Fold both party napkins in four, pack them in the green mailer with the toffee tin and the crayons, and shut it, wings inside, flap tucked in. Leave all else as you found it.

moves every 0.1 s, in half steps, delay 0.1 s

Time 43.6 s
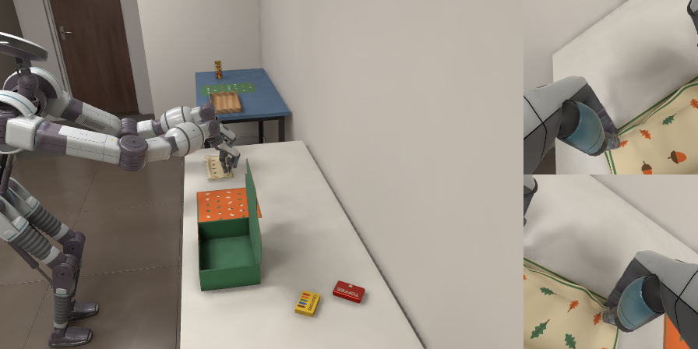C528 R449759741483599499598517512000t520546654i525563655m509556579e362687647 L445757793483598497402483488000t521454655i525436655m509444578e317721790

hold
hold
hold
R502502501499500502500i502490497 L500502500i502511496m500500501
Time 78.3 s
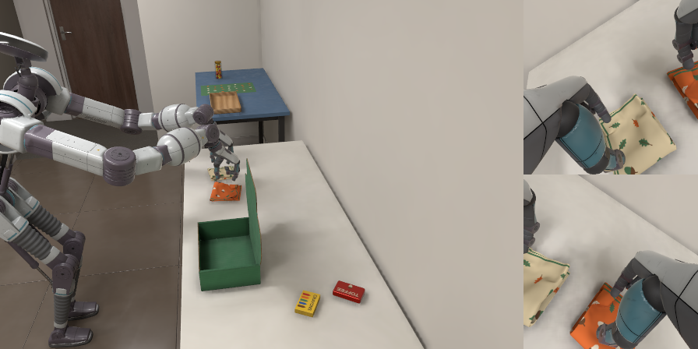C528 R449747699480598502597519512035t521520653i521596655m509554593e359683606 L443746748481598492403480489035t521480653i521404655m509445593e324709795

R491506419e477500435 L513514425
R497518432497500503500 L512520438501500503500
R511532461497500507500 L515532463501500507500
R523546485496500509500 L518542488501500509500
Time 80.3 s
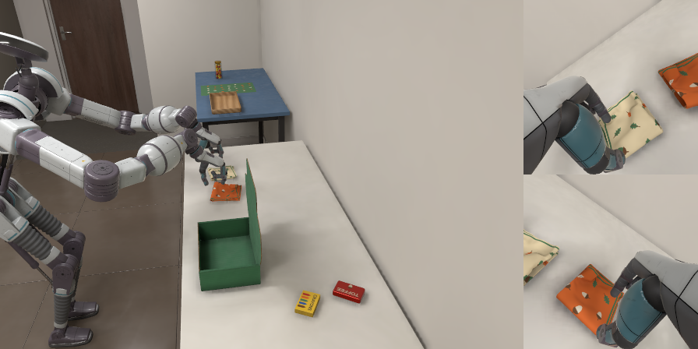C528 R437745686497600500599503512035t521520653i521596655m509554593e350684584 L431743746496600499401496489035t521480653i521404655m509445593e313714806

hold
R502502501
hold
hold
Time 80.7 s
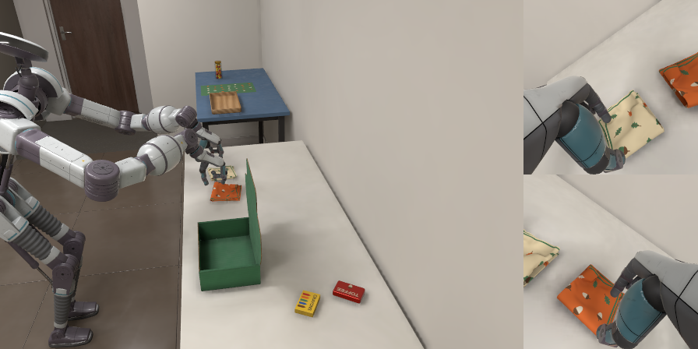C528 R437745686497600500599503512035t521520653i521596655m509554593e350684585 L431743747496600499401496489035t521480653i521404655m509445593e313714806

R498532516498500510500 L494532487499500508500
R496564531497500518500e518516548 L491564475497500518500
R496574531501500520500 L493574475495500517500
R501552520504500512500 L498552488494498510500
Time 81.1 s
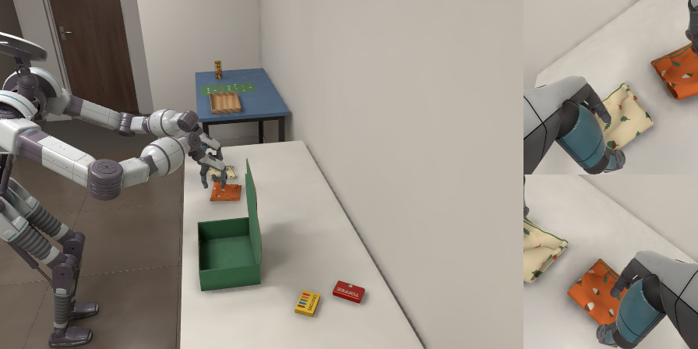C528 R436753690488599499599512512035t521520653i521596655m509554593e352686590 L429752744488599498401488489035t521480653i521404655m509445593e313716803

R497534507 L496534494
R493522501502500501500 L491520496499500502500
R473510493500502500500 L473512498
R449508488498500499500 L453506499502500501500
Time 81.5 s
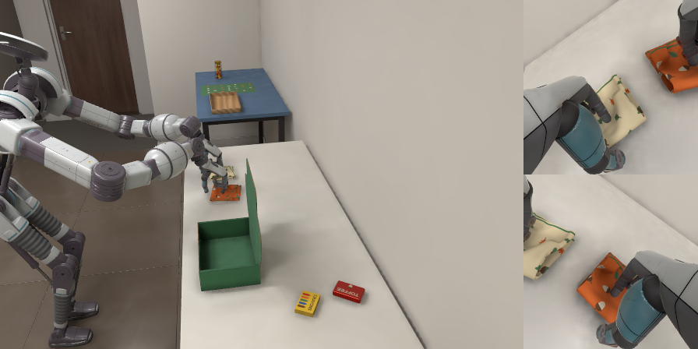C528 R435760692484599501598515512035t521520653i521597655m509554593e352690593 L428758742485599496402484488035t521480653i521404655m509445593e313718800

R435508485496500500500e481500460 L439506497504500501500
R433508484i500499500e484498464 L435506496504502501500
R435508485497500503500e482500465 L437506496e467508530
R435508485e479504466 L439506495501500503500e467506528
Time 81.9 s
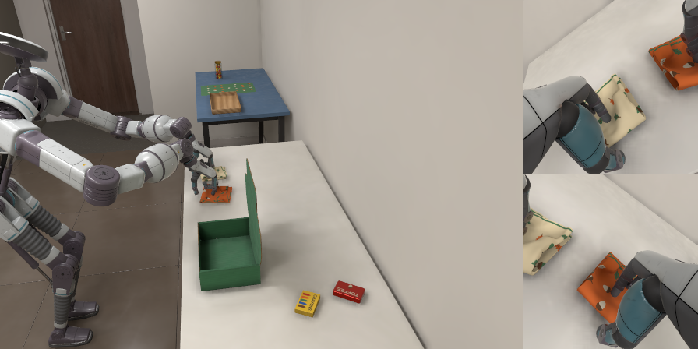C528 R422760689486599499598514511035t521520653i521597654m509554593e349690586 L416758742486599498402486489035t521480653i521403655m509445593e306721805

R433508484e477504465 L439504497
R433508484499500502500i501498500e477504465 L439506495501500503500i501501500
R443514486500500489500 L447510498502500490500
R456518491501500477500 L458516498503500475500
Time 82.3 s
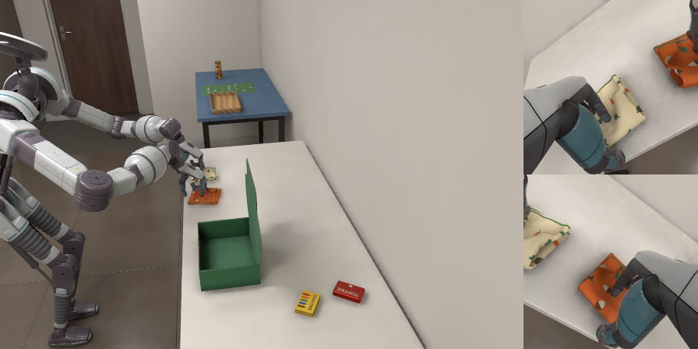C528 R409760686488599499599512511035t521520653i521596654m509554593e344690578 L404758741487599498402487488035t521480653i521404655m509445593e299723811

R467524496503500465500 L470522499504498463500
R476528495504500457500 L479526498505498455500i500501500
R480530496506500453500e457544474 L481528499507500451500
R478532496505500450500e454548480 L480530501507500451500
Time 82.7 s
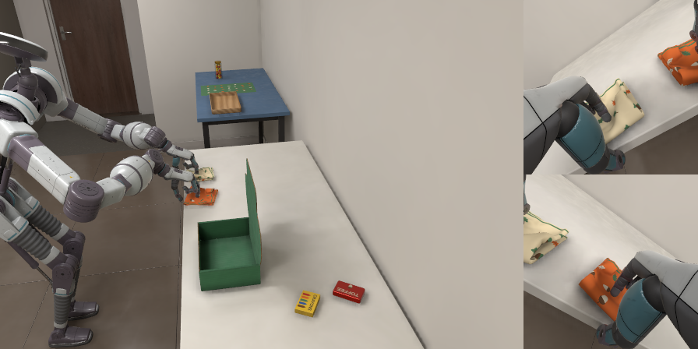C528 R405762685512599501599488511036t521520653i522597654m509554593e336696572 L400761740512599501401512488036t522480653i522403654m509445593e285728816

R469532496505500450500e453554483 L472530500506500453500
R461532495504500452500i500495500e449558486 L464528499506498453500i500503500
R458532496506498453500e450558491 L458528496507498451500i500505500e404542492
R459530494506500453500i500492500e451554498 L460526497507498451500e405540484
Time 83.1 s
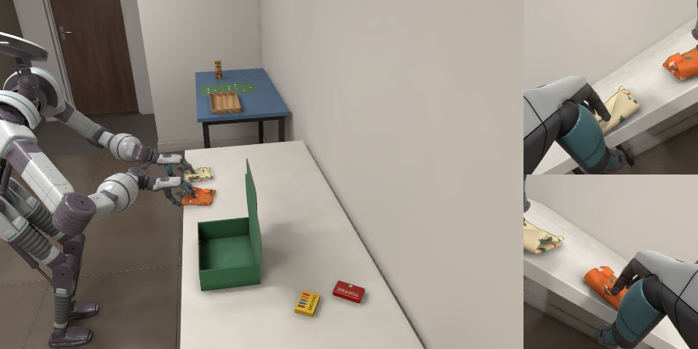C528 R401766685546589505588454510037t521520653i521600655m509554593e327707568 L396765740545589505412546489037t522480653i521400655m509445593e267736818

R459530494504500452500e455554504 L461526495507500451500i500506500e409540475
R463526496505500455500i501491500e462550509 L465524495505500455500i500506500e419536472
R475512499503498471500i501490500 L475510497503500471500i501506500
R489496500t500501500i501497500 L490494498503500488500t500499500i501502500
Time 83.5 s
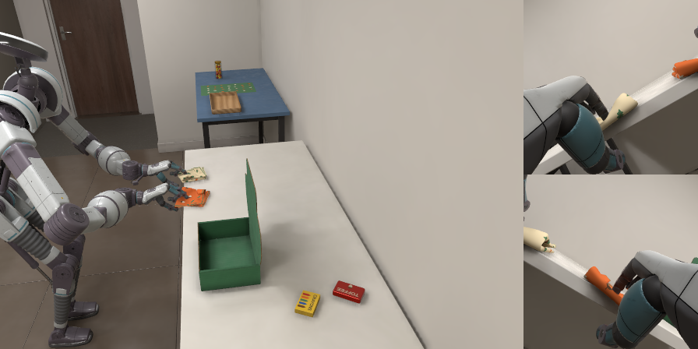C528 R393770684575566509565425508037t521520653i521600655m509554593e318717568 L388768739574566509434575492037t522480653i521401655m509445593e249744814

R500490500t500502500i501498500m500500499 L502488501t500498500i501502500
R502494501t500508499i501496499m500500498 L504492500t500493500i500504500m500501498
R504494501t500502500i500495500m500500499 L504494500t500498500i500504500m500501500
R502494501t500503500i500495500 Lt500496500i500505500
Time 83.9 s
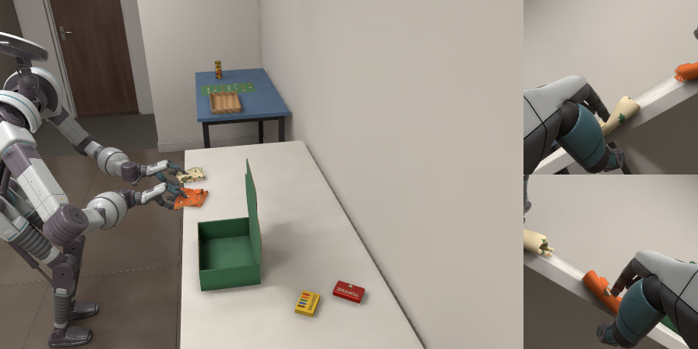C528 R393768684576564509564423508033t521522653i522596655m509554592e317718568 L388767739576564509436577493033t522478653i522405655m509445593e247745813

R504496501t500502501i500496500m500500501 L504496501t499500500i500501500m500500501
R504496500i500495500 L504496501t500496499i500505499m500499499
R504496500t500503500i500495500 L504494500t499500500i500502500m500499500
R504496500t500504500i501495500 L504496500t500497500i500505500
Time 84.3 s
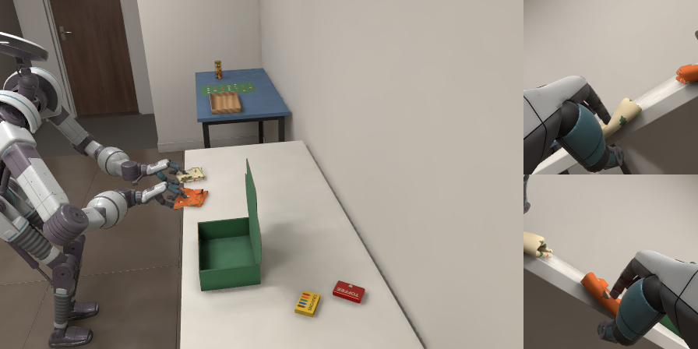C528 R394767684576564509564423508026t521526653i522590655m509554592e317718568 L389766739576564509436577493027t521475653i522409655m509446593e247744813

R504496501t500505500i501496500 L504496501t500497500
R504496501i501495500 L504496501t500496500i500505500
R502496501t500504500i500496500 L504496501t500496500i501505500
R503496499t500504500i500495500 L503496499t500495500i501505500
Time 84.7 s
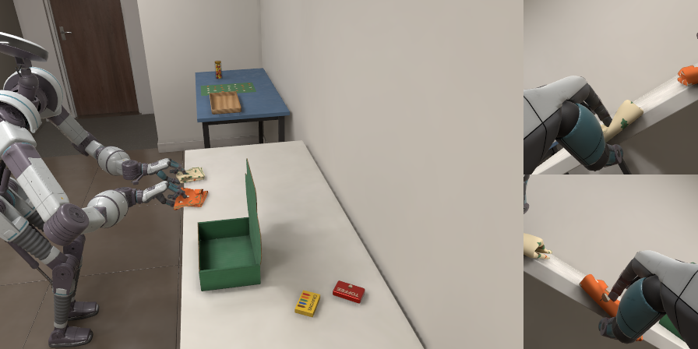C528 R395766684576564509564424508018t522531653i523584655m509554593e318717568 L390764739576564509436577493022t521472653i522414655m509445593e248744813

R504496500t500505500 L503496499i501505500
R504496500i501496500 L504496500t500495500i500505500
R504496501t500504500i501496500 L504496501i500504500
R504496501t500505500i501495500 L504496501t500495500i500505500
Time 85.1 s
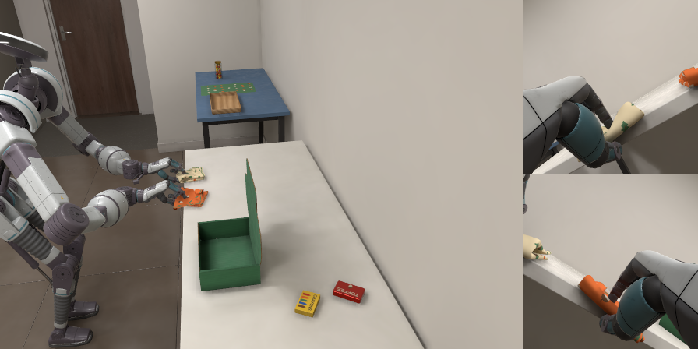C528 R396765684576564509564423508010t522536653i524579655m509554593e318717568 L391763739576564509436577493013t522466653i523421655m509445593e249744813

R504496501i500496500 L504496501i501504500
R503494499t500505500i500496500 L503496499t500495500i501505500
R498494499t500505500i500496500 L498494499i501504500
R494492500t499505500i500495500 L496492500t499496500i500505500
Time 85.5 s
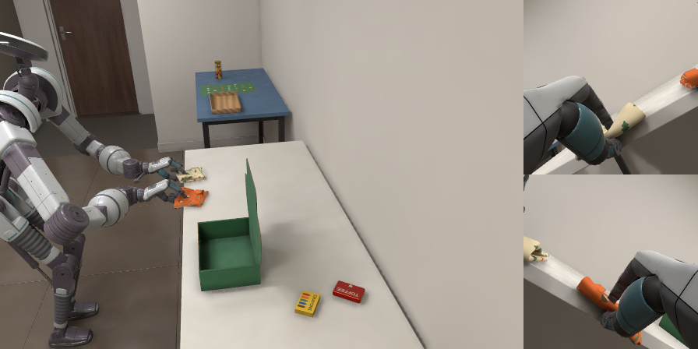C528 R396764684576564509564423508004t522540653i524574655m509554593e318717567 L391763739576564509436577493006t522462653i524425655m509445593e249744813

Rt499505500i500495500 L496494500t499496500i500505500
Rt500505500i501495500 Lt500496500i500505500
Rt500505500i501495500 Lt500496500i500505500
Rt500505500i501495500 Lt500496500i500505500
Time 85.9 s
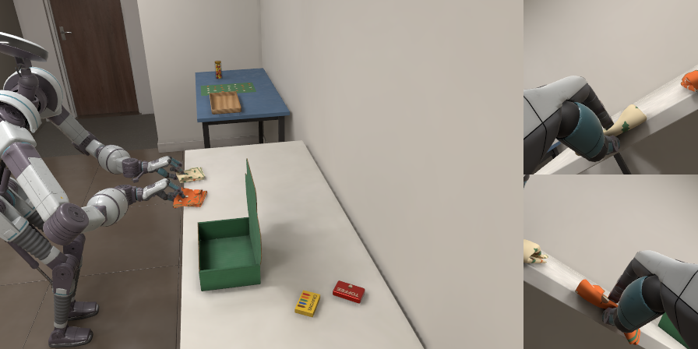C528 R395763684576564509564423508000t521547654i525569655m509554593e318716567 L390762739576564509436577492000t521457653i525432655m509445593e249744814

Rt500506500i501494499 Lt500496500i501505499
Rt500507499i500497499 Lt500496500i501506499
Ri501494498 Lt500495500
Rt501512496i502489496m500500498 L500500500t500494500
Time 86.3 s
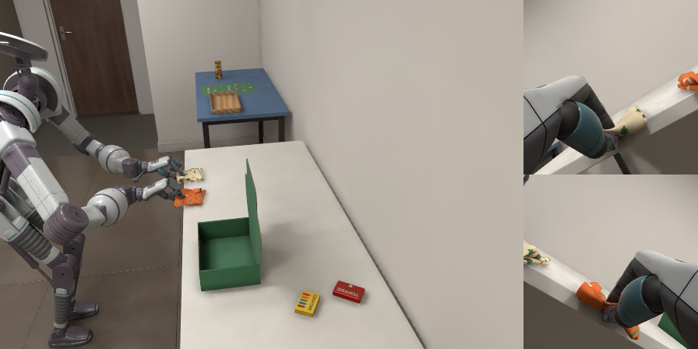C528 R395763684576564509564423508000t521547655i525567656m509554593e318716567 L390762739576564509436577493000t521455654i525435655m509445593e249744814

Rt501517495i502485495m500499496 Lt500495499i500503499
Rt501519494i502484494 Lt501490497i501509497m500500498
Rm500500496 Lt501486495i502514495m500501496
R503496499m500500496 L502496501t502485495i503515495
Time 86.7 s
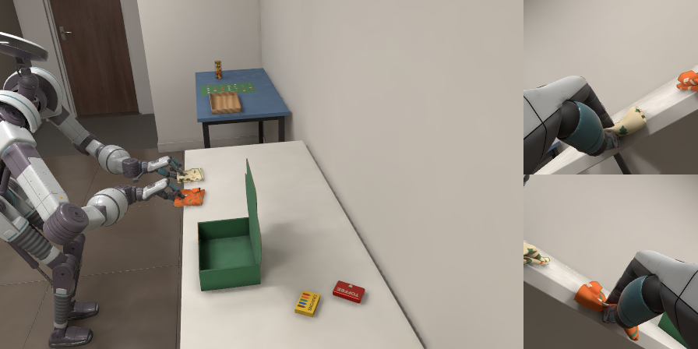C528 R395763684576564509564423508000t521547655i525566655m509554589e318716567 L390761739576564509436577493000t521453654i525434655m509445592e249744814

R513470501500500506500m500500496e515478495 L513470501498500506500m500500496e523486513
R523440503499502514500m500500496e527462491 L523438503497500514500m500500496e545474522
R526418504499502519500m500500496e530452488 L526418504497500518500m500500496e559466526
R520414504498500521500m500500496e529450488 L521416502497502523500m500500496e561464524
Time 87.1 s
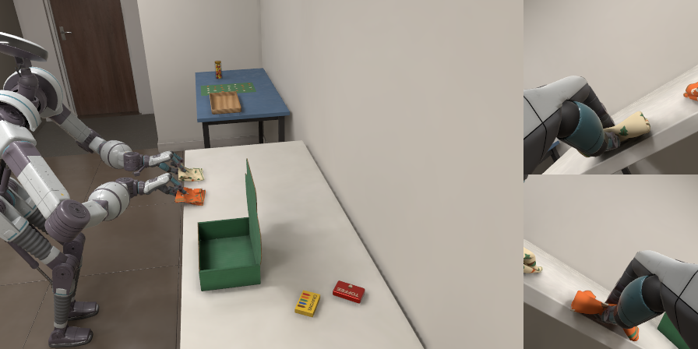C528 R398757684573568509567426508000t521546655i525566655m509554585e321712566 L393755740573567509433574491000t522454654i526435655m509446587e253741816

R514402501497500523500m500500496e531442487 L515404500497502525500m500500496e570460524
R510394502497500525500m500501497e534438490 L509394499499502525500m500500496e575454521
R505392504496500526500e536436495 L503394503498500527500m500500496e578452520
R499394508498500527500m500502499e540438501 L496396509498500527500m500499497e574448521
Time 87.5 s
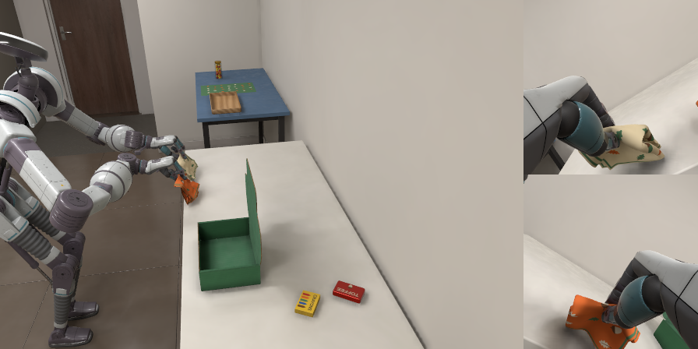C528 R401735685560580507579440509000t521546655i525566655m509554580e327701564 L396733740560580507421560491000t522454654i526435655m509446582e267733821

R483404515499500525500e539448511 L480404522497502525500e553446530
R468412522497500523500e539458520 L464412537497502523500m500499499e528442539
R455422527496500520500e540468529 L450422549498500521500m500499499e507440548
R450430529497500518500e542472536 L444430553497500518500e493440551
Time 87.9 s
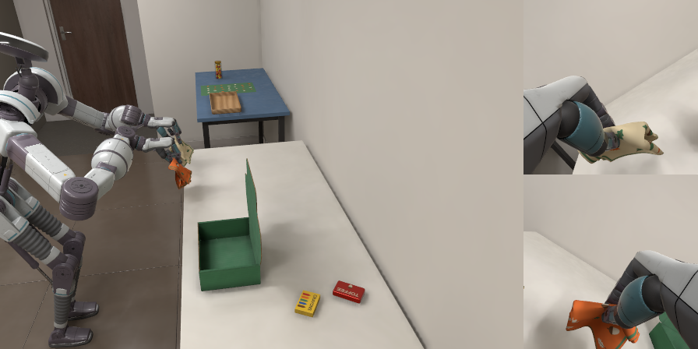C528 R396716688545589506588455510000t521546655i525566655m509556579e335690566 L390714746545589505412546490000t522454654i526435655m509445579e278722827

R449436531498500516500e541476542 L444436555498500516500e483440554
R451440530498500516500e541476544 L447440552498500516500e481440548
R468462520 L467460534
R489486506 L488486515
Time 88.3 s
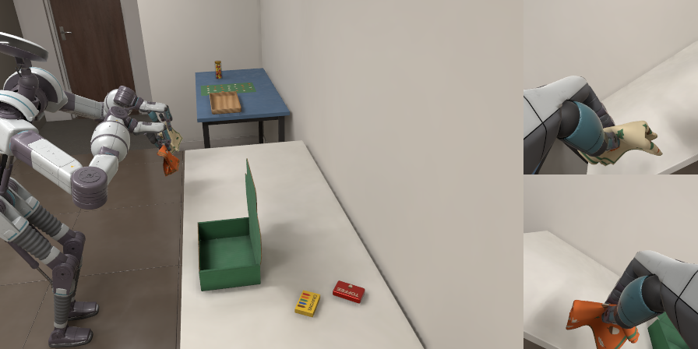C528 R385703694535594505593465512000t521546655i525566655m509556579e343685573 L378701756535593504407535489000t522454654i526435655m509444579e275710838

hold
hold
hold
hold
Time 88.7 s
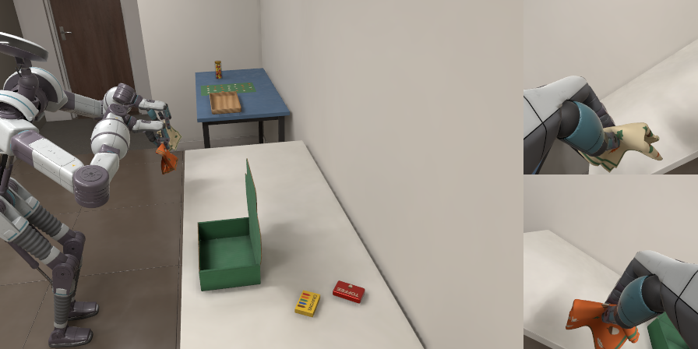C528 R385703694534594504593466511000t521546655i525566655m509556579e344684575 L378701757534594504407535489000t522454654i526435655m509444579e274708839

R502500501
hold
hold
hold
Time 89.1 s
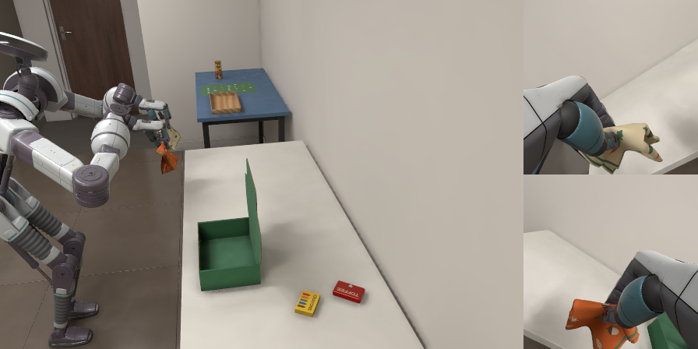C528 R385702694534594504593466511000t521546655i525566655m509556579e344684575 L377701757534594504407535489000t522454654i526435655m509444579e274708839

hold
B500499500
B501497500
B502494500
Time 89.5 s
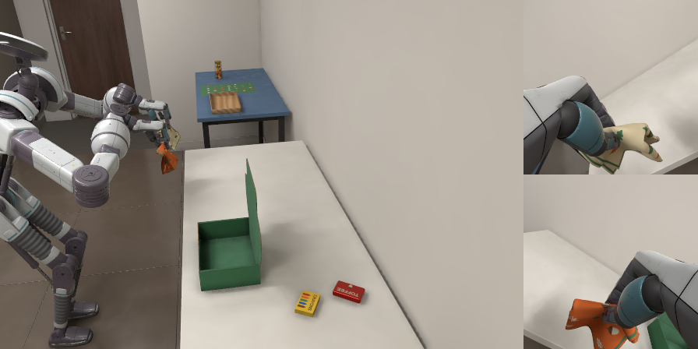C528 R385702694534594504593466511000t521546655i525566655m509556579e344684575 L377701757534594504407535489000t522454654i526435655m509444579e274708839

R501502498 B503491500
B504488500
B505486500
B505484500
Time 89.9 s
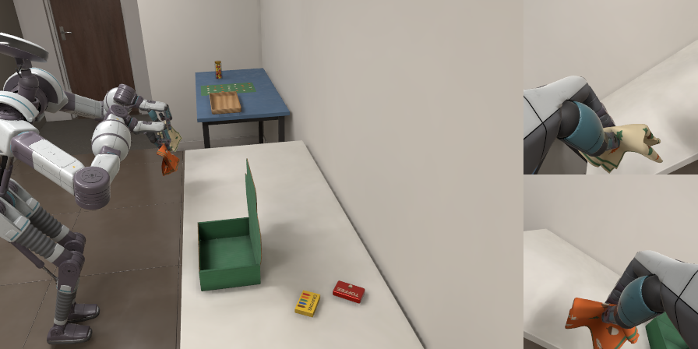C528 R387703690534594504593465511000t521546655i525566655m509556579e346684571 L379701753535594504407535489000t522454654i526435655m509444579e276708836

B506482499
B507479499
B507477500
B508475500
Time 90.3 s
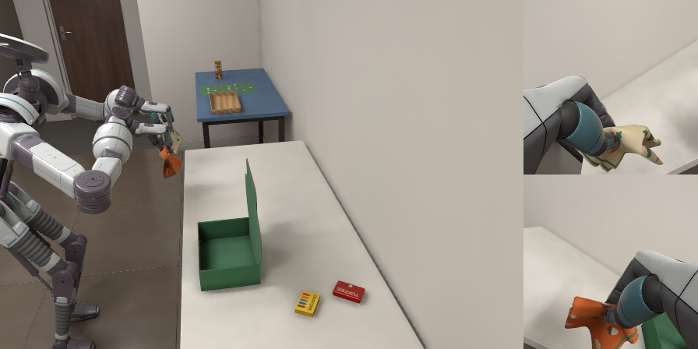C528 R390703683534594504593465511000t521546655i525566655m509556579e349684564 L383701747535594504407535489000t522454654i526435655m509444579e279708828

B509473499
B509471499
B510469500
B510468500
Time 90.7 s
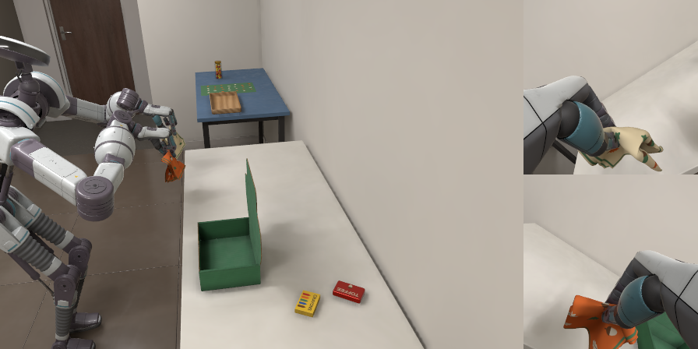C528 R395703671534594504593466511000t521546655i525566655m509556579e354684553 L388701734534594504407535489000t522454654i526435655m509444579e285708818

B511466499
B511465499
B512463499
B512462500
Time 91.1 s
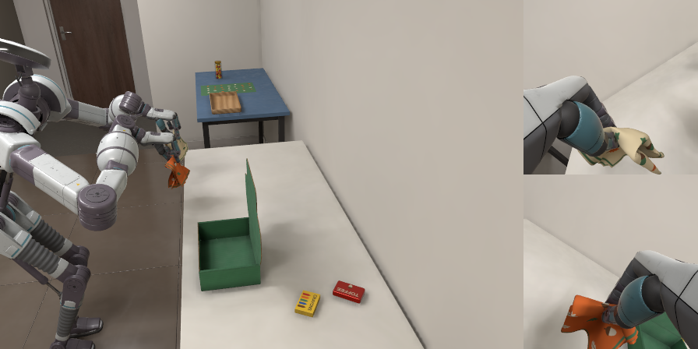C528 R402703657534594504593466511000t521546655i525566655m509556579e360684540 L395701720535594504407535489000t522454654i526435655m509444579e291708804

B513461499
B513461499
B513460499
B513459500
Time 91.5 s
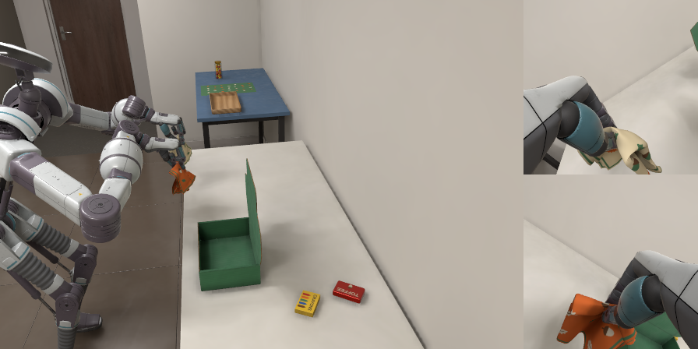C528 R409703641534594504593466510000t520546655i525566655m509556579e367684524 L403701704535594504407535490000t522454654i526435655m509444579e299708789

B513458500
B514458499
B514458499
B513459499
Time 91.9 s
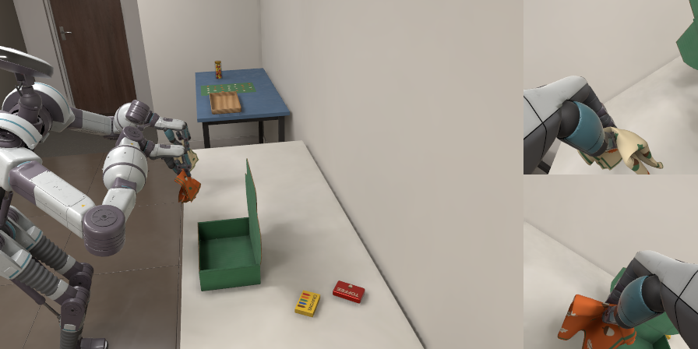C528 R417703624534594504593465510000t520546655i525566655m509556579e375684507 L410701687535594503407535490000t522454654i526435655m509444579e307708772

B513459499
B513459499
B513459500
B513460500
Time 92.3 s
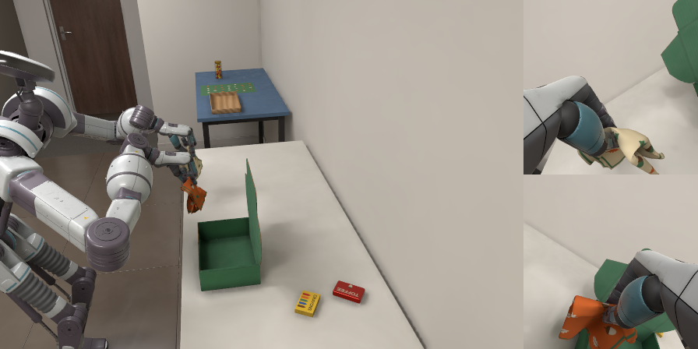C528 R425703607534594504593466510000t520546655i525566655m509556579e382684490 L418701670535594503407535490000t522454654i526435655m509444579e315708755

B513461499
B513462499
B512463499
B511464499
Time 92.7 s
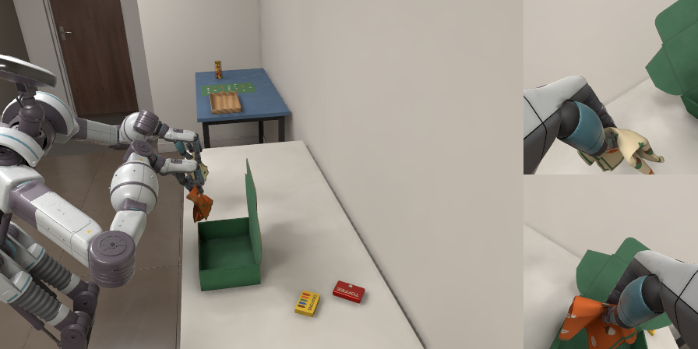C528 R432703591534594504593466510000t520546655i525565655m509556579e389684474 L426701654534594503407535490000t522454654i526435655m509444579e323708739

B511465499
B511467500
B510469500
B510470500
